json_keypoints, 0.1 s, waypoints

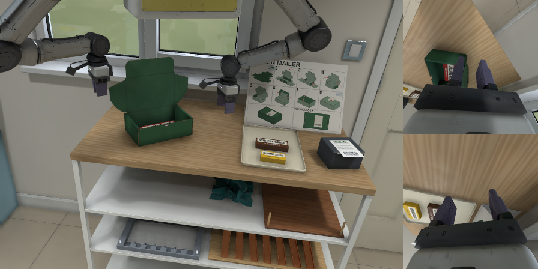R 168 -257 108, 0 0 -100, 100 -3 0, 68. L 256 224 183, 0 0 -100, 98 17 0, 28. Base. Camera -960 308 659, 81 -34 -48, -35 -93 6
{"right": {"points": [167.8, -257.2, 228.4, 123.9, -255.3, 108.5, 211.3, -258.4, 108.3]}, "left": {"points": [256.3, 224.9, 302.6, 280.0, 228.5, 182.6, 232.7, 220.2, 182.6]}, "base": [0.0, 0.0, 0.000]}

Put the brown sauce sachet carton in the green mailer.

{"right": {"points": [81.6, -315.0, 222.7, 39.2, -303.7, 102.8, 124.0, -325.4, 102.7]}, "left": {"points": [256.4, 225.7, 303.3, 280.0, 229.7, 183.3, 232.9, 220.8, 183.4]}, "base": [-0.1, 0.0, 0.000]}
